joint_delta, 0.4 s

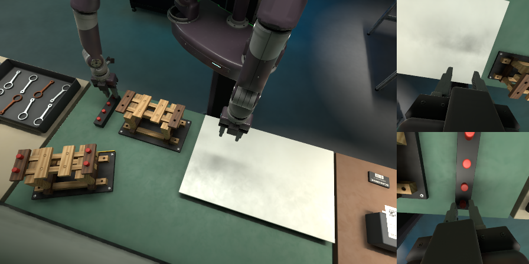R joints 17 56 22 88 0 14 -57, 436 -305 19, 0 0 -100, 64 -77 0, 28. L joints 19 16 24 130 1 10 5, 302 270 179, 0 0 -100, 42 -91 0, 48. Torso joints 878. Base. Camera 650 388 819, -38 -28 -88, -67 74 5

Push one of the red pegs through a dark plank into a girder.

R498527503480501490499500 L500500500500500500499500 B500500500
